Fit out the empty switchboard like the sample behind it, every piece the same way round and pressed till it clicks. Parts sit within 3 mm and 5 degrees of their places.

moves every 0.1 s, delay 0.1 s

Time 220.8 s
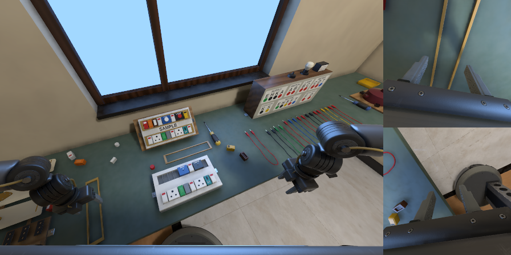C548 R597650304500600500511500401050e647553285 L392669288500600500588500548076e346564267 E500548

hold
L500506501
L500512501
L500517501
L500517501
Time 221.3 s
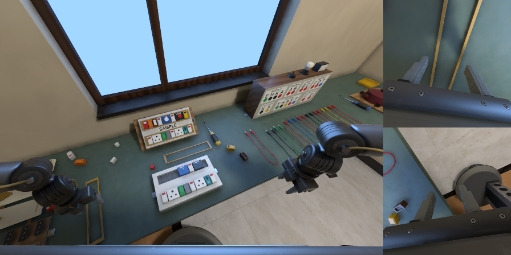C548 R597650304500600500511500401050e647553285 L392673288500600500588500548076e347565268 E500548

L500513500
L500508500500500500477
hold
hold
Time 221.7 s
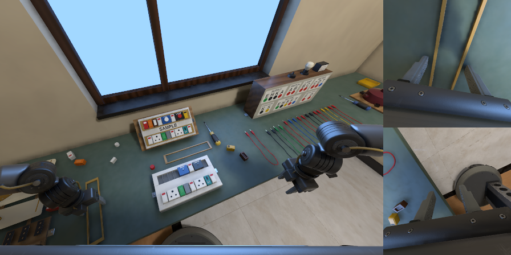C548 R597650304500600500511500401050e647553285 L392677289500600500588500548073e348567269 E500548

hold
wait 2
L500499500
L502493502500501500500
L507485505500504500500
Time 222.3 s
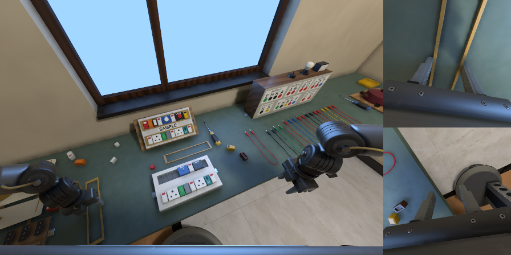C548 R597650304500600500511500401050e647553285 L392677289500600500588500548057e348567269 E500548

L518472514500510500500
L530462523500516500500
L546457532500524500500e527485556
L559460536500529501500
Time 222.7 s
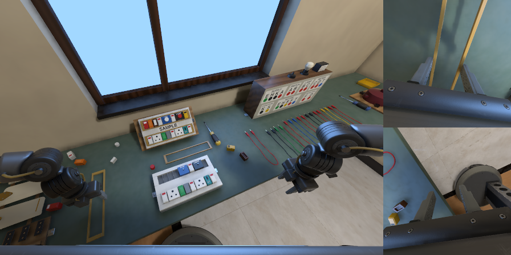C548 R597650304500600500511500401050e648553285 L400665295501600500594499534057e350564275 E500548

L569470536500533501500
L574482533499534501500
L576494526499535500500
L577498521500535500500e577502559
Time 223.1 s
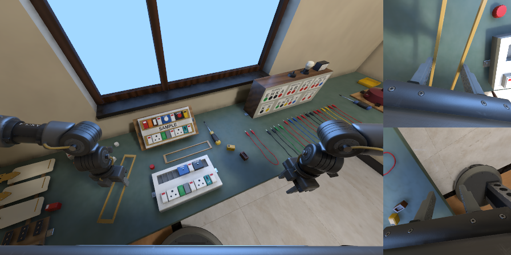C548 R597649304500600500511500401050e647552284 L426654308499600500600501490057e368559303 E500548

L579500514500535499500e580500550
L580500509500534499500
L580500503500534499500e584499532
L580499498500534499500e589493524
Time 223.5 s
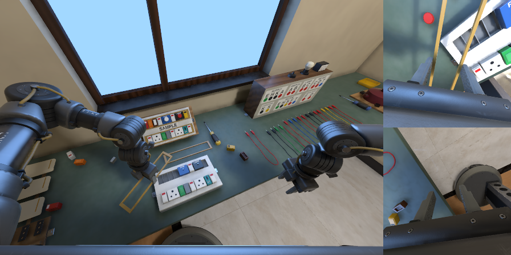C548 R597649304500600500511500401050e647553285 L457655314500600499584500446057e400560324 E500548

L578499492501534500500e588491517
L575500487501532499500e582496508
L564504485500528499500
L550506486500522499500
